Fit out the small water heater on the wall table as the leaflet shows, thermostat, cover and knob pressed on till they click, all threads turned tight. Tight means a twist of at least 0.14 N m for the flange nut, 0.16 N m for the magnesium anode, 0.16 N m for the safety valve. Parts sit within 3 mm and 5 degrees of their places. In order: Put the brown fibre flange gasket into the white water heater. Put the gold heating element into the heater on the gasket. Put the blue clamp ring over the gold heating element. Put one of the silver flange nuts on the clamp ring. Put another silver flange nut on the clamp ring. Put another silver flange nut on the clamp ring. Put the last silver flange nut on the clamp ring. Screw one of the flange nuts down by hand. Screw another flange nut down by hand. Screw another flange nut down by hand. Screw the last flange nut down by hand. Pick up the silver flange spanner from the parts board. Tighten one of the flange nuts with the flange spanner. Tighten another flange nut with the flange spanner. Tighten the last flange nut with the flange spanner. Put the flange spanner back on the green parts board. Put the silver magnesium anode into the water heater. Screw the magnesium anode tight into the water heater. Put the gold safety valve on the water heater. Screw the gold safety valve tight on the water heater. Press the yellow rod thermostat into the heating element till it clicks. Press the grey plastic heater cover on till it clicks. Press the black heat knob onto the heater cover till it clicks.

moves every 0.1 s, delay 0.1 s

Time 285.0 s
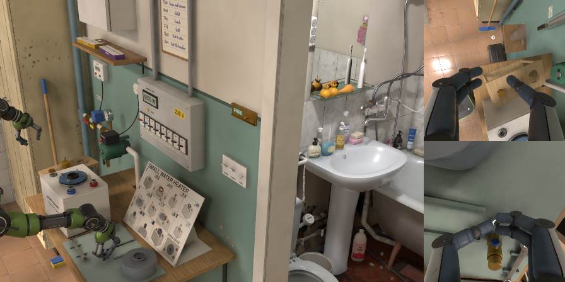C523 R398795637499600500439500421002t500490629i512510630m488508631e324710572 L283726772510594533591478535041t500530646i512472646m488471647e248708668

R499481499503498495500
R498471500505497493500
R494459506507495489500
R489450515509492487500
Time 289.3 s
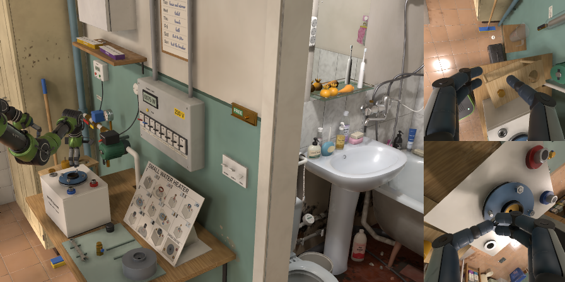C523 R347739727499595468511468406002t500490629i512510630m488507630e337681641 L283726772510594533591478535041t500530646i512472646m488471647e248708667

R502510498
R501508498
R500506498
R500504498
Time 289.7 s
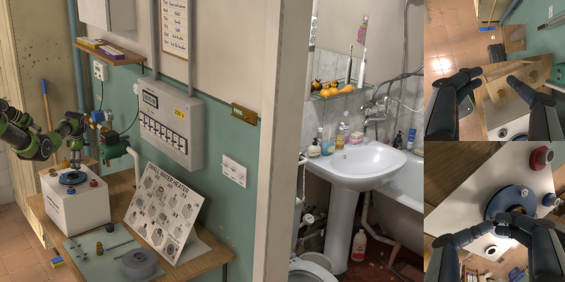C523 R348743727499594465511466407002t500490629i512510630m488507630e338678644 L283726772510594533591478535041t500530646i512472646m488471647e248708667

hold
hold
Rt500499500i500501500m500501500
Rt500498500i500503500m500503500
Rt500496500i500505500m500504500
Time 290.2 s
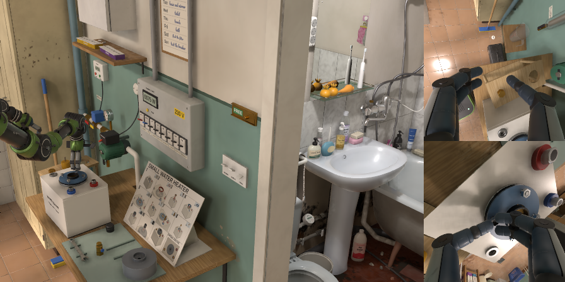C523 R348744727499594465511466407002t500489628i512510630m488508630e338678644 L283726772510594533591478535041t500530646i512472646m488471647e248708667

Rt500495500m500505500
Rm500504500
Rm500504500
Rt500499501
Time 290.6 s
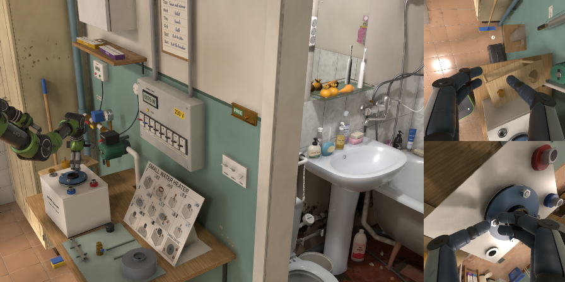C523 R348744727499594465511466407012t500484628i512514630m488513630e338678644 L283726772510594533591478535041t500530646i512472646m488471647e248708667

Ri500501501
R500499498
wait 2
R500490498
R500481498
R500474498
R500474498
